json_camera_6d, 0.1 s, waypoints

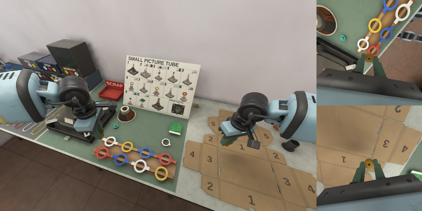R 291 154 521, 1 72 70, -98 13 -13, 25. L -235 110 490, 0 72 69, 5 69 -72, 23. Base. Head 0 44. Camera 553, 0 -72 -70
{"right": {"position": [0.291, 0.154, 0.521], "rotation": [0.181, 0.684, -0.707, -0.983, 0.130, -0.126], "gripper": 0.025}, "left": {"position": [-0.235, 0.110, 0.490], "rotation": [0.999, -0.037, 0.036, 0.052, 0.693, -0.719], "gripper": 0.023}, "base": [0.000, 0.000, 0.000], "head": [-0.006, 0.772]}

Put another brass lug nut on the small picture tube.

{"right": {"position": [0.203, 0.138, 0.528], "rotation": [0.651, 0.529, -0.544, -0.759, 0.449, -0.471], "gripper": 0.019}, "left": {"position": [-0.235, 0.111, 0.490], "rotation": [0.999, -0.038, 0.036, 0.052, 0.693, -0.719], "gripper": 0.019}, "base": [0.000, 0.000, 0.000], "head": [-0.008, 0.763]}
